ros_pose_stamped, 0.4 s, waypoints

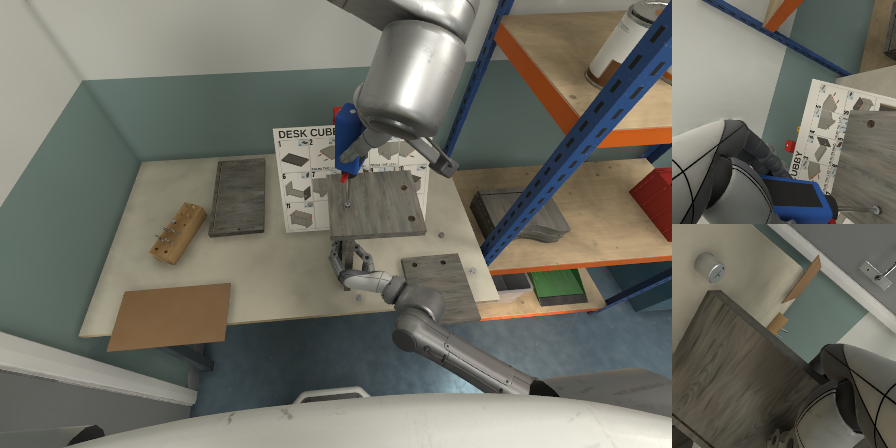R 501 -65 928, 98 20 2, -19 98 -9, 11, tips 16 35 133, 25 62 136, 8 62 136, -12 61 132. L 505 -72 1240, 24 42 -88, -88 48 -1, 35, tips 14 -23 134, 23 -73 136, 7 -74 135, -12 -73 131. Base. Head -5 56. Camera 124 -8 1586, 56 -5 -83, -9 -100 0
right_pose: {position: {x: 0.5013, y: -0.0648, z: 0.9281}, orientation: {x: -0.099, y: 0.695, z: 0.040, w: 0.711}}
right_gripper: {position: 0.0111}
right_thumb: {thumb_x: 0.0160, thumb_y: 0.0347, thumb_z: 0.1334}
right_index: {index_x: 0.0250, index_y: 0.0622, index_z: 0.1359}
right_middle: {middle_x: 0.0076, middle_y: 0.0617, middle_z: 0.1360}
right_ring: {ring_x: -0.0123, ring_y: 0.0609, ring_z: 0.1323}
left_pose: {position: {x: 0.5053, y: -0.0717, z: 1.2402}, orientation: {x: -0.496, y: 0.832, z: 0.125, w: 0.217}}
left_gripper: {position: 0.0348}
left_thumb: {thumb_x: 0.0140, thumb_y: -0.0226, thumb_z: 0.1337}
left_index: {index_x: 0.0228, index_y: -0.0731, index_z: 0.1358}
left_middle: {middle_x: 0.0066, middle_y: -0.0741, middle_z: 0.1350}
left_ring: {ring_x: -0.0118, ring_y: -0.0729, ring_z: 0.1312}
base: {forward: 0.0000, left: 0.0000, turn_left: 0.000}
head: {pan: -0.089, tilt: 0.976}

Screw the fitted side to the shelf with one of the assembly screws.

right_pose: {position: {x: 0.5013, y: -0.0629, z: 0.9275}, orientation: {x: -0.111, y: 0.694, z: 0.049, w: 0.710}}
right_gripper: {position: 0.0005}
right_thumb: {thumb_x: 0.0180, thumb_y: 0.0887, thumb_z: 0.1004}
right_index: {index_x: 0.0178, index_y: 0.0241, index_z: 0.1119}
right_middle: {middle_x: 0.0057, middle_y: 0.0458, middle_z: 0.1271}
right_ring: {ring_x: -0.0113, ring_y: 0.0479, ring_z: 0.1263}
left_pose: {position: {x: 0.5056, y: -0.0710, z: 1.2314}, orientation: {x: -0.482, y: 0.839, z: 0.122, w: 0.219}}
left_gripper: {position: 0.0201}
left_thumb: {thumb_x: 0.0190, thumb_y: -0.0807, thumb_z: 0.1026}
left_index: {index_x: 0.0211, index_y: -0.0392, index_z: 0.1211}
left_middle: {middle_x: 0.0057, middle_y: -0.0501, middle_z: 0.1240}
left_ring: {ring_x: -0.0100, ring_y: -0.0631, ring_z: 0.1282}
